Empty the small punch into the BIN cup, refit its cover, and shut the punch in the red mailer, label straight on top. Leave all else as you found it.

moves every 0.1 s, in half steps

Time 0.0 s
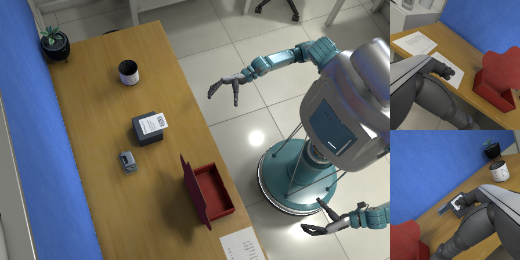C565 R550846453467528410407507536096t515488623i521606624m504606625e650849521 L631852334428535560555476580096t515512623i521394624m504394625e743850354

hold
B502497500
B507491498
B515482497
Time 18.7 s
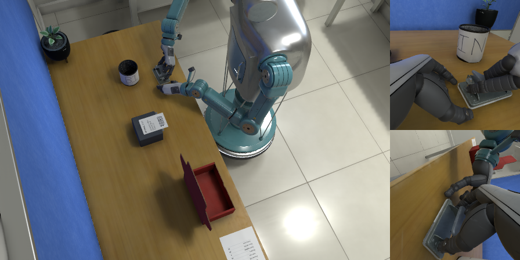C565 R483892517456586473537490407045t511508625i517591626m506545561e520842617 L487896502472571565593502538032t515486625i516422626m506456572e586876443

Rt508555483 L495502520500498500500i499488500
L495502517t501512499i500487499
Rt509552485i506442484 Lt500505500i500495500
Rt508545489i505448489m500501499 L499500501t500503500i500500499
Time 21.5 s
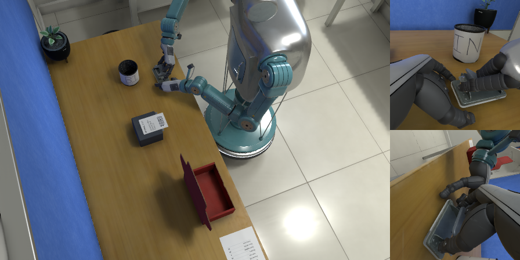C565 R483892518456585472537488408045t511509626i513592626m506545562e520841618 L486896505471571565592502538047t515496624i515411625m506456574e585876446

R500502497503500500500t507543491i506451491m500500499 Lt499496500i500504500
Rt506535494i506459494m500501498 Lt500491500i500509500
Rt506536494i507458494 Lt500487500i500513500
Rt507551486i508444485m500501500 Lt500493500i500503500
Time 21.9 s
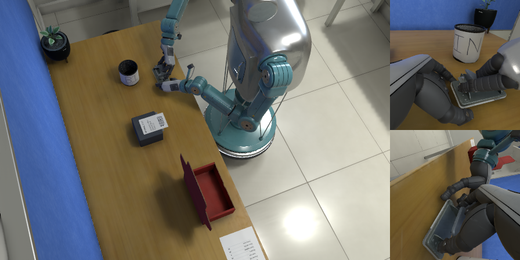C565 R483892517456586473537490408046t511508626i514591626m506546560e520841617 L486896505471571565592502539036t516488624i515417625m506456574e585876446

R500502500t508555484i507441483m500499501 Li501505500m500500499
Rt508556483i507440482 Lt500488499i502515499m500500497
Rm500499501 Lt501478497i502525496
Lt501477496i502525495m500500497
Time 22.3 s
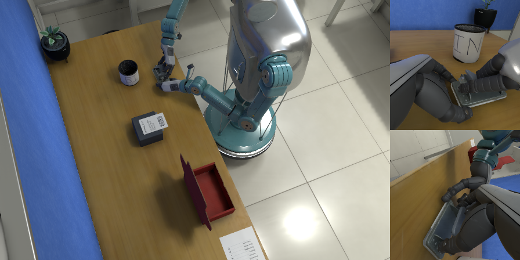C565 R483892518456586473537490408045t511508626i514591626m506545561e520841617 L486896505471571565592502539034t516487624i515419625m506456572e585876446

Lt501473495i503528494m500500497
Lm500500497
Lm500500497
Lm500500497
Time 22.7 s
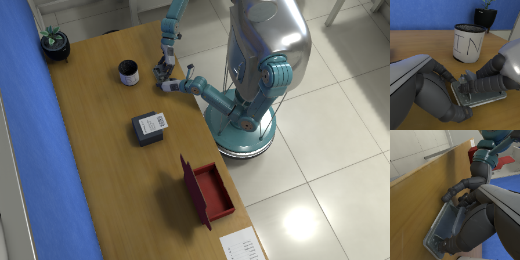C565 R483892518456586473537490408045t511509626i514592626m506545562e520841617 L486896505472571565592502539033t516486624i515419625m506456568e585876446

hold
Lm500500497
R499500499
R499496499
R499492499 Lm500499498
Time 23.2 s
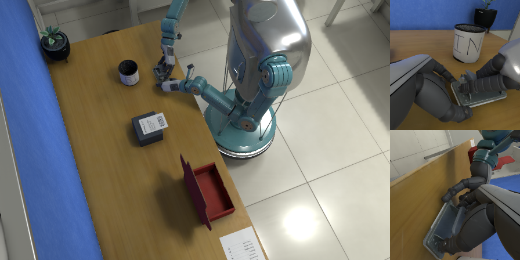C565 R483892518457586473537490408045t511509626i514592626m506545562e520841617 L486896505472571565592502539033t516486624i515419625m506456564e585876446

R500486500t507549487i506445487
R501480499t507552485i507443485
R501474499500500500500t507555483i505440482 L500502500
R503450494504498501500t506548488i503449487 L500498500e494498492
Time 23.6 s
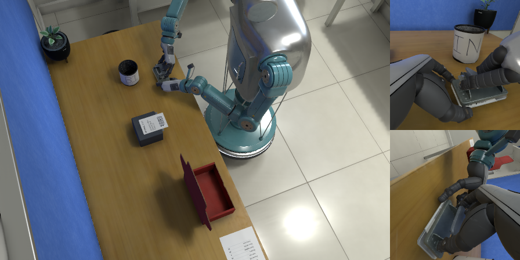C565 R483888517456586473537490407043t513509626i515589626m506545562e519840618 L486896505472571565592502538034t516487625i516420625m506455563e585877446

R501430496509498503500t504540492i504456492m500501499 L500490500e490494485
R503422494510498504500t504532495i498464495m500501498 L500480497e484492479
R504424496510498504500t506524498i495473498m500501497 L500474497e484494485
R504440496509498503500t506541492i502460492m500500499 L500476500e490498493
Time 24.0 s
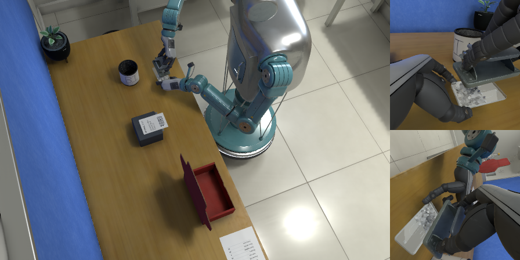C565 R484875517455586478538496408044t513507626i516587626m506546560e515835616 L486893505471571565592502538034t515487625i516420625m506455563e582875443

R500460497t506555484i505447484m500499502 L500484500t503473494e493498499
R500480497503500500500t505557482i505445482 L500492500
Rt505559480i506444480
R500498500m500500501 L500500500
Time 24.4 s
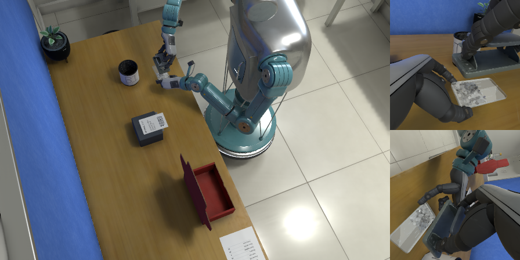C565 R484867516454587481538500408043t515509626i514589626m506545562e512833615 L487890505471571565592502538034t516487624i516420625m506455563e581875443

Rt504556480i507442480
Rt503551484i507443484
Rt501542489i506449489m500500499
Rt501534493i503455493
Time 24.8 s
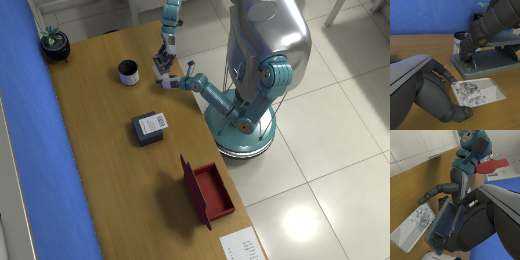C565 R484867516454587481538500408042t513511626i518591625m506545562e512833615 L486890505471571565592502538034t516487624i516420625m506455563e581875443

Rt501526496i500463496m500501498
Rt502520498i499473499m500501498
R494492506500502500500t503517499i501482500m500501498
R486480514500508500500t504536494i503466495m500500501
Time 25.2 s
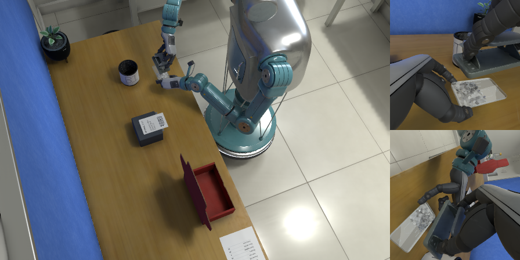C565 R484867517454587481538500407045t513506625i516587626m506546560e512832615 L486890505471571565592502538034t516487624i516420625m506455563e581875443

R465472536500518500500t506556483i505447483m500499503 L496492499
R446472562500528500500t505559481i504444481 L493484496e483494486
R433482582500538500500t507559480i505442478 L486466492e470488479
R429496595500544500500 L478450485
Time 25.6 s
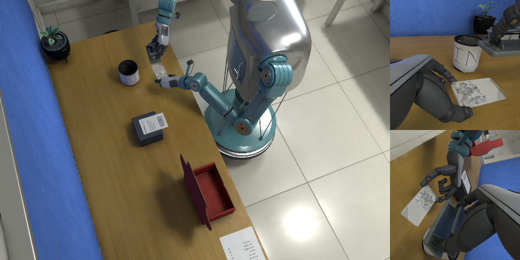C565 R473862529451587491519500402043t513509625i517589626m506545562e516827622 L485886504471571565592502539034t516487624i516420625m506455563e578874440

R432506601500542500500t507556480i505441479 L473438482500502500500
R440510600500540500500t506548485i503446485m500500499 L470434479
R455508582501532501500t505540490i502452491m500501498 L466438478501502499500
R472504553500522503500t504532493i501459494m500501497 L461446477501502499500
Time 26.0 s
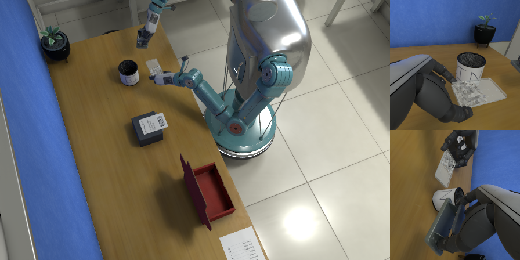C565 R460863550451587505490500400043t513511625i517591625m506546561e523823631 L478872500472570565593502537034t516487624i516420625m506455563e568870438

R486502526t503524496i500467497 L453464469499504499500
R495500509500504500500t501518498i502478499m500501498 L444480463499504499500
R499500501t500510500i502489501m500501498 L437492459501504499500
Rt500516499i502486500m500499501 L434500456501504499500
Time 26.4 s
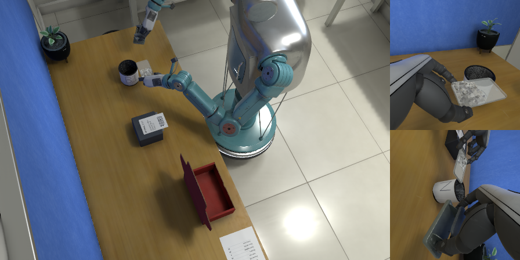C565 R458864553451587507485500401046t514506625i516588626m506547559e525822632 L467867493475571566594500535034t516487624i516420625m506455563e559864434

Rt501536494i502468495m500499504 L435502458500504500500e463466481
Rt504556483i504448484 L437500462500504500500e463466484
Rt505560479i505443480 L447494477491506497500e456462494
Rt507559481i506442479 L459488494479510493500e448450497
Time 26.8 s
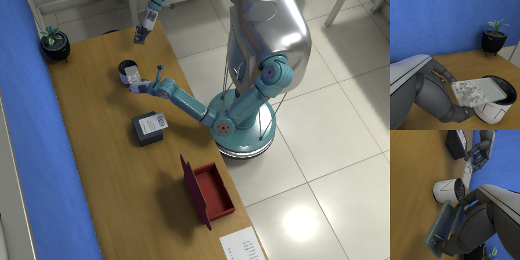C565 R458864553451587507485500401044t512508625i517588626m506545563e525822632 L454867485479573566595500531034t516487624i516420625m506455563e550856431

Rt508558480 L470482508470514494500e443442501
Rt508553483i505443482 L476478513467516494500
Rt505546487i505449487m500500499 L479478516466516492500
Rt503538491i505456492m500500498 L479478519466516492500
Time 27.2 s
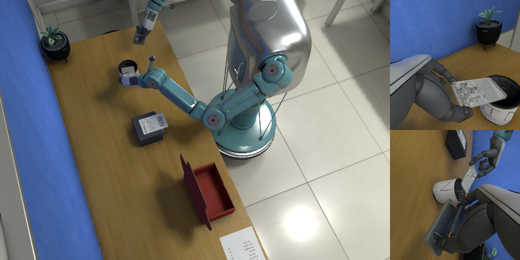C565 R458864553451587507485500401043t514510625i520590625m506546563e525822632 L448863487490587548598500520034t516487624i516420625m506455563e538844434

Rt503531495i498463495m500501497 L478476523463522495500
Rt507523497i490472497 L475476526459530497500
Rt507516499i496482499m500501498 L474478527459536500500
Rt504511500i498491500 L477480530460538504500
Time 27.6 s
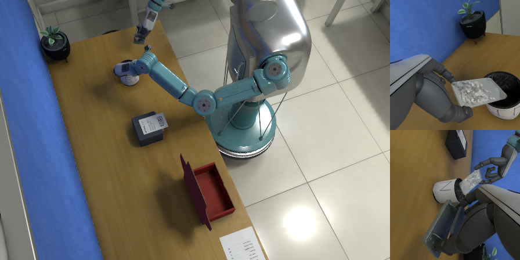C565 R458864553451587507485500401045t517507625i515587625m506547560e525822632 L443859491500597522600500498034t516487624i516420625m506455563e528830443

Rt501525497i501477498m500499502 L482484533461538509500e475446535
Rt501546489i504457490m500498504 L487484534461538515500e481442520
Rt503559480i507444481 L494486533465538519500e486448506
Ri508444481 L502488532468538522500e493466496
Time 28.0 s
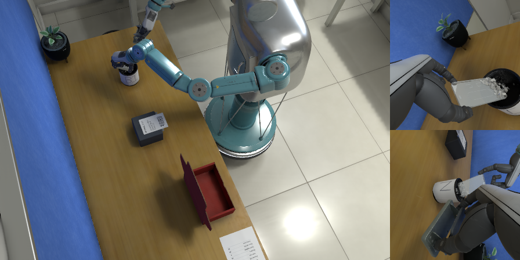C565 R458863554451587507485500401042t517509625i513588625m507545563e525822632 L440856497492600494595506469034t516487624i516420625m506455563e524818448

Rt504560476i509440477 L508492530468538525500e497486492
Rt503556477i509438477m500501499 L509492531469538526500
Rt502547483i508442483 L513492532469538526500
Rt501537489i506446489 L518494531471538528500
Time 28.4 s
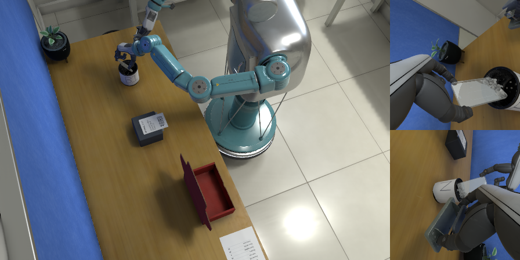C565 R458864553451587507485500401039t516516625i514594623m506545562e525822632 L441854503469592476580512442034t516487624i516420625m506455563e524816446

Rt500529493i505452493m500501498 L523498528471538528500
Rt499522496i507460497m500501497 L526502528471536530500
Rt497517498i505470499 L527504523472532532500
Rt497514499i503482500m500501498 L527506518475530532500t503473495
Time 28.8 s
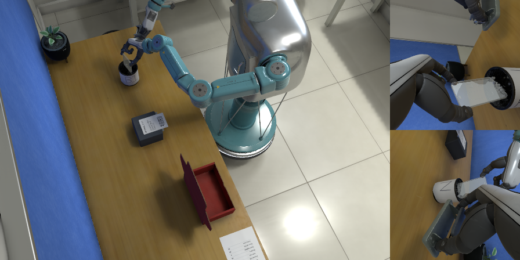C565 R458864553451587507485500401044t515508625i516587625m506546560e525822632 L446853509442576469559512420034t516487624i516420625m506455563e525818442

Rt499518498m500500501 L523506511482524527500
Rt503536493i503467494m500499503 L516506507488516519500
Rt506555482i505447483m500498504 L509504503493508510500
Rt507561476i506441476
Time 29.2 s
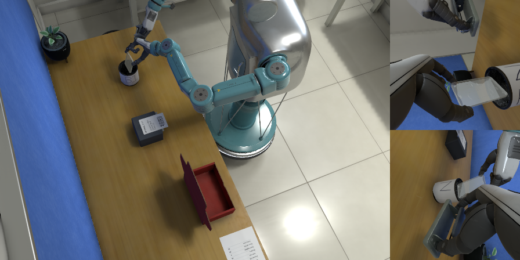C565 R458864553451587507485500401043t513509624i516587625m506545562e525822632 L449854511428563471546512412034t518487624i516420625m506455563e526821438

Ri506440476m500500501 L500500500
Rt507557477i507438476
Rt506546484i505441483m500500499
Rt505537489i504445488m500500498
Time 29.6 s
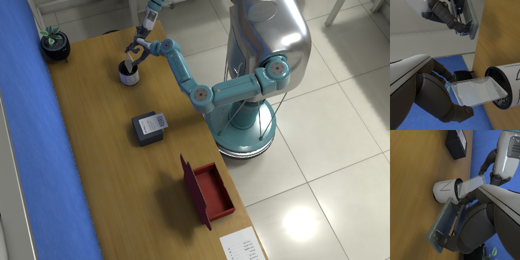C565 R458864553451587507485500401039t513516624i516594623m506545563e525822632 L449854511428563471546512412034t518487624i516420625m506455563e526821438

Rt504529493i503452493m500501498
Rt506522496i490460495m500501498
Rt514517498i480471497m500501498
Rt514514500i491482499
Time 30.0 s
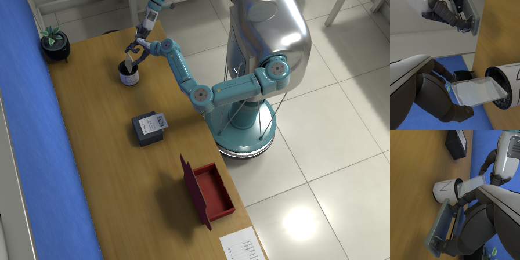C565 R458864553451587507485500401044t513508624i518587625m506546560e525822632 L449854511428563471546512412034t518487624i516420625m506455563e526821438

Rt507514500i496486500m500500501
Rt501527497i501477498m500499503 L501500501499502501500
Rt500546489i506459491m500498504 L507504504493506507500
Rt502561476i510442478 L513508507488512516500
